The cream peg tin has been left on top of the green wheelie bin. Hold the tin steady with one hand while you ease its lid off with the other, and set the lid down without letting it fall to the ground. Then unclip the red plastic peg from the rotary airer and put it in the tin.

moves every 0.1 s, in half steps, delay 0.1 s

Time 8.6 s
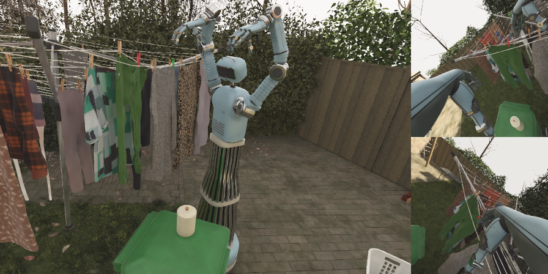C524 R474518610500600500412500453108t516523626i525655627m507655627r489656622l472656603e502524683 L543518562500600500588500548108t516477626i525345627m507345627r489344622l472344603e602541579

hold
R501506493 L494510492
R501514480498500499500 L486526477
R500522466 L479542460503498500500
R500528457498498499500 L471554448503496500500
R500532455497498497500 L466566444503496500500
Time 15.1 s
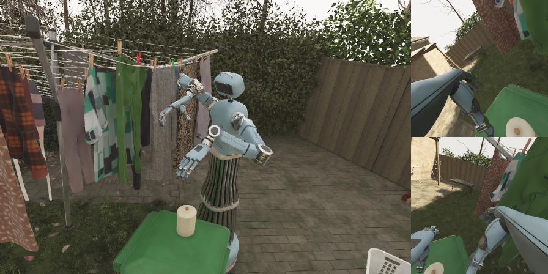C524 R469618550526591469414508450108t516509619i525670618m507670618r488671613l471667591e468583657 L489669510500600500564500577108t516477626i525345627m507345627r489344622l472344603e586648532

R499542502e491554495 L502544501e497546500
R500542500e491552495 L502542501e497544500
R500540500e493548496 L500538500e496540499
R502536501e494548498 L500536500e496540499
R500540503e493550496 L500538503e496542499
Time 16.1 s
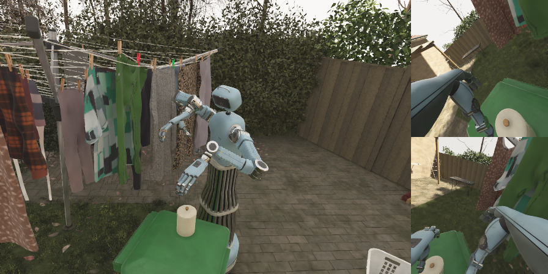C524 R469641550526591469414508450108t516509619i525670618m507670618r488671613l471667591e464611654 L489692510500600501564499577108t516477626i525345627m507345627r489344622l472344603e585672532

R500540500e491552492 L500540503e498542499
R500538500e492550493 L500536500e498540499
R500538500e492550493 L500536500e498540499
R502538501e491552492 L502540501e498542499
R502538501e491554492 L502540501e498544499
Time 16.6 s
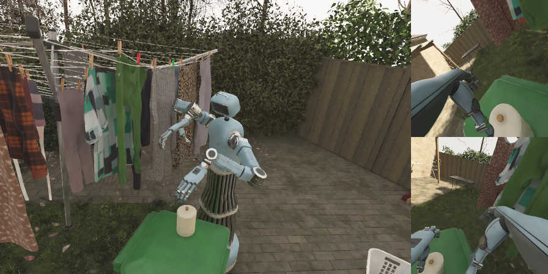C524 R469652550526591469414508450108t516509619i525670618m507670618r488671613l471667591e461625653 L489703510500600501564499577108t516477626i525345627m507345627r489344622l472344603e585683531

R502538501e491556492 L500538500e497544497
R500534500e492556491 L499532502e495542496
R499526502e494548489 L500524503e494536498
R500518503e492538491 L502516501e496526499
Re494526492 L502508501e496512499
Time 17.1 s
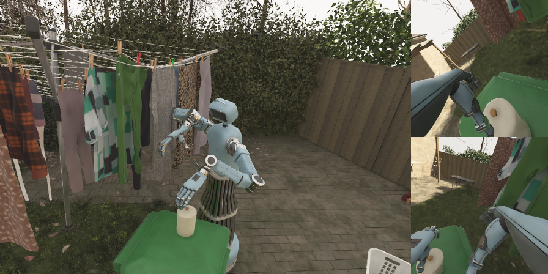C524 R469661550526591469414508450108t516509619i525670618m507670618r488671613l471667591e459640650 L489712510500600501564500577108t516477626i525345627m507345627r489344622l472344603e584695531

Le500506500
hold
R502502501
hold
hold
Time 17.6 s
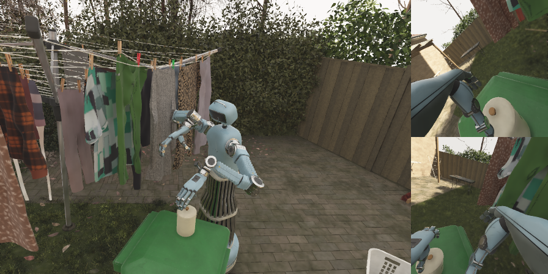C524 R469662551526591469414508450108t516509619i525670618m507670618r488671613l471667591e459643649 L489713510500600500564500577108t516477626i525345627m507345627r489344622l472344603e584697531

R493512483495500496500
R487522463491500489500
R482534447486500485500
R480540438483500483500
R476550434480502480500
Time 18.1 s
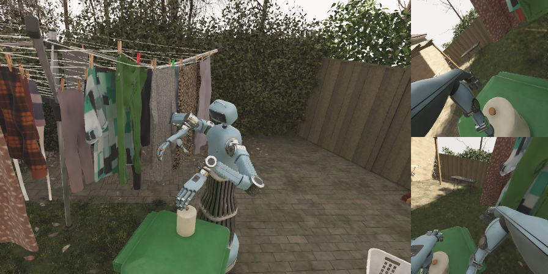C524 R467667543532587464415511449108t516509619i525670618m507670618r488671613l471667591e458648646 L489713510500600500564500577108t516477626i525345627m507345627r489344622l472344603e584697531

R473558431479504479500
R471564433477504480500
R472570438477506480500
R475578446475506480500
R480586453475508480500
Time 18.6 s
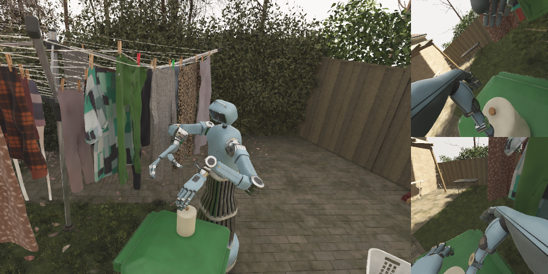C524 R461682524546572448416518449108t516509619i525670618m507670618r489671613l471667591e458665639 L489713510500600500564500577108t516477626i525345627m507345627r489344622l472344603e584697531

R485592466476508482500e500582500
R494596476475508483500e501590508
R502600494472508486500e500604518
R514600512471508488500e501614535
R525592532471504493500
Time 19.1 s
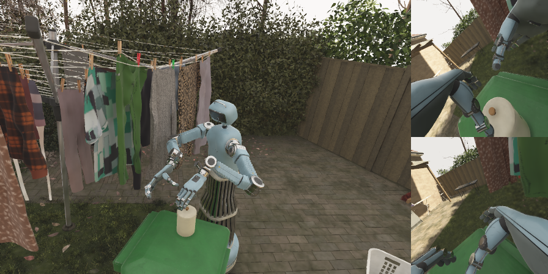C524 R458707515552549431416519450108t516509619i525670618m507670618r489671613l471667591e458690640 L489713510500600501564499577108t516477626i525345627m507345627r489344622l472344603e584697531

R533582547474500499500
R538574554479496506500
R542568552484494510500
R541562547489492509500e521570552
R540554540493490508500
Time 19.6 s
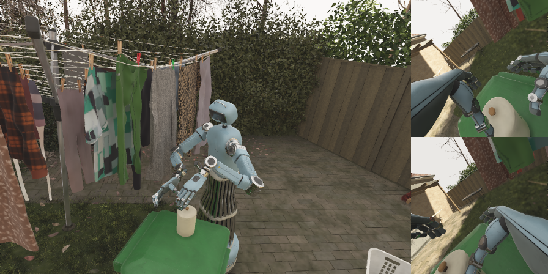C524 R467728526553534422416506446108t516509619i525670618m507670618r489671613l471667591e462721656 L489713510500600501564499577108t516477626i525345627m507345627r489344622l472344603e584697531

R532542530498490506500
R523530523499492504500
R512516511
R503506503
R500500500500500500500
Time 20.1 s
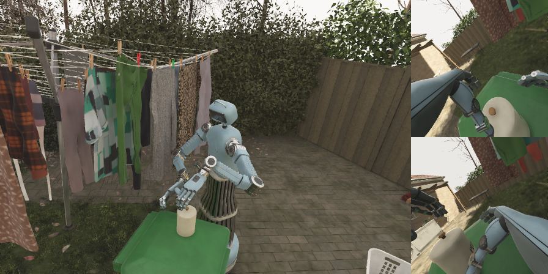C524 R475738534556534425420500440108t516509619i525670618m507670618r489671613l471667591e466730664 L489713510500600501564499577108t516477626i525345627m507345627r489344622l472344603e584697531

hold
R501500498 Lt500495500i500506500m500506500r500506500l500503503
R511506488 L497498500t500491502i500512500m500512500r500512500l500509503
R521512473 L497494497t500490501i500512500m500512500r500512500
R530518460e529508461 L498492496497500500500t500490500i500512500m500512500r500512500l500512500
R535520454e535506454 L500492497t500488500i500512500m500512500r500512500l500511499
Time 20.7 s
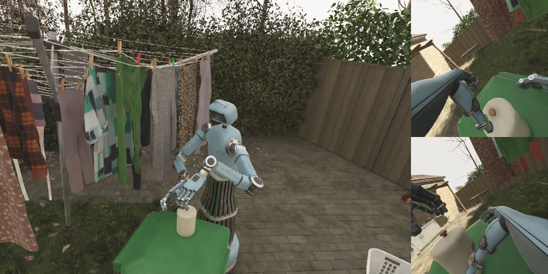C524 R477740531556534425420500440108t516509619i525670618m507670618r489671613l471667591e468731661 L489713510500600501564499577097t516469628i525356627m506356627r489355622l472353607e583697530

R538522451e544508453 L498494499i500512500m500512500r500512500l500511499
R536522452r500496502l501497503e548508451 L500492497i500512500m500512500r500512500l500511499
R535520454t500502501i500498501m500499500e542500455 L501492498t500495499i500510500m500511500r500510500l500510500
R531518458t500503502i500495504m500495504r500495503l500496504e531488455 L501492498t500492500i500505500m500505500r500505500l500505500
R525514469t500504502i500490507m500490507r500495503l499497503e517482462 L501492498497498500500t500489500i500503500m500503500r500503500l500503500
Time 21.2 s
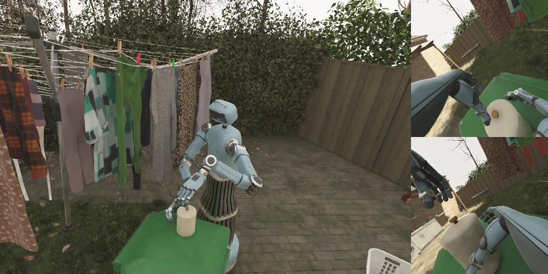C524 R487746517557534425420500440108t516510619i525670618m507670618r489668615l473663596e479732648 L489711509500600499564500577065t516457628i525376627m506375627r489375622l472372606e583696530

R518510479t500505503i500496503m500496503r500495503l499495506e508484473 L501490498t500489500l500501500
R509504489t500505503i500495503m500495503r500495503l500495505e505490486 L503490500497500500500t500501500i500503500m500502500
Rt500504503i500495503m500495503r500496503 L503490500497500500500t500498500i500505500m500503500
Rt500504503r500496503l500499501 L504492501497498500500t500499500i500501500m500501500
Rt500505503i500495503m500495503r500495503l500496502 L505494504497498500500t500494500i500501500m500501500
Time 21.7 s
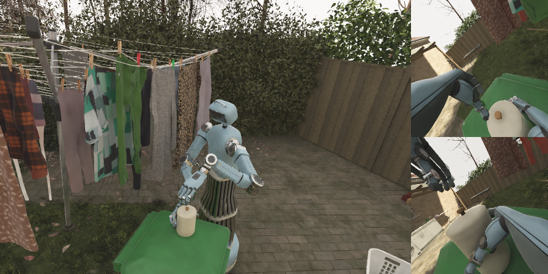C524 R491748511556534425420500440108t516517624i525660625m507660624r489661620l473654604e482729642 L489709508500600497563502577052t516448628i525381627m506379627r489377622l472375606e583694530

Rt500505502i500495502m500495502r500495502l500496502 L505496507t500497500i500497500m500499500
Ri500495501m500495501r500495501l500495500 L503498508499500502500
Rt500502499i500495500m500495500r500495500l500496499 L503502508
Rt500502500i500495500m500495500r500495500l500496499 L502506507503500500500m500499500
Rt500503500i500495500m500495500r500495500l500495500 L500506506
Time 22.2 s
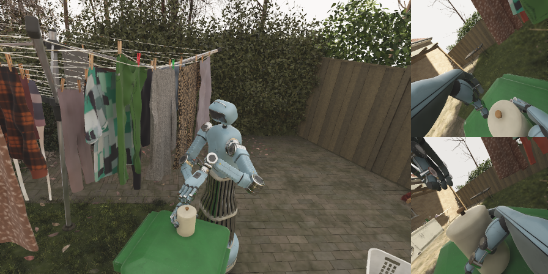C524 R491748512556534425420500440108t516523627i525651628m506652627r489653622l473647606e482729642 L491708509499600495563504578049t516444628i525379627m506379627r489377622l472375606e584694530

Rt500505500i500495500m500501500r500495500l500495500 L500504506
Ri500495500m500502500r500495500l500495500 L500504506501502498500
Rt500504500i500501500r500495500l500496500 L500504503503502500500
Rt500503501i500497501m500496501r500498501l500505500 L500504503
Rt500509502i500492502m500493501r500497501 L500504503503500500500
